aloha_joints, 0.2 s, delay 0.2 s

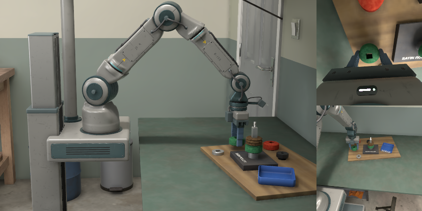R joints 18 38 9 101 -8 42 -10, 576 -100 48, 0 0 -100, 9 -100 0, 57. Torso joints 480. Base. Camera 193 -1747 549, 5 98 -22, 100 -5 0
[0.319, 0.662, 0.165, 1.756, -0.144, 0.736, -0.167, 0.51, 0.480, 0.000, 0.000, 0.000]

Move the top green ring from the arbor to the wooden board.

[0.313, 0.694, 0.158, 1.770, -0.151, 0.682, -0.161, 0.71, 0.480, 0.000, 0.000, 0.000]
